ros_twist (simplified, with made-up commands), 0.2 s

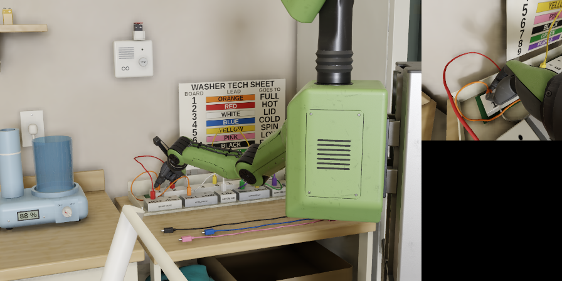R 610 -669 58, 63 -11 -77, -16 -99 1, 0, tips 15 36 124, 16 57 126, 6 45 63, -10 43 56. Base. Camera 29 1053 542, 22 -96 -19, -97 -23 -1

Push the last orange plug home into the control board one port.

twist: {linear: {x: 0.000, y: 0.000, z: 0.000}, angular: {x: 0.00, y: 0.00, z: 0.00}}
gripper: {position: 0.000}
thumb: {thumb_x: 0.000, thumb_y: 0.000, thumb_z: 0.000}
index: {index_x: 0.000, index_y: 0.000, index_z: 0.000}
middle: {middle_x: 0.000, middle_y: 0.000, middle_z: 0.000}
ring: {ring_x: 0.000, ring_y: 0.000, ring_z: 0.000}
cmd_vel: {linear: {x: 0.000, y: 0.000}, angular: {z: 0.00}}
